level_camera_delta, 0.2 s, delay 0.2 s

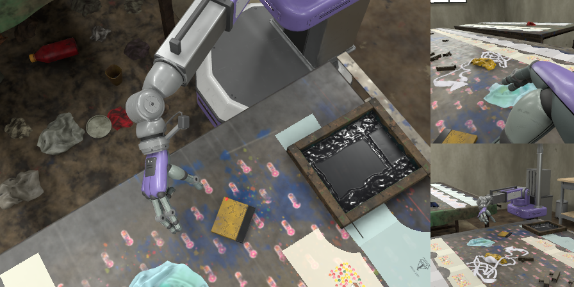R -78 1119 343, 59 69 -42, -40 -20 -89, 93, tips 15 -10 122, 24 103 119, 6 105 123, -9 32 78, -18 33 70. Camera 1217, -1 92 40, 100 1 0

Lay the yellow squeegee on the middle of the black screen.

R517526538515486494500t500500500i500500500m499500500r500500500l501500501
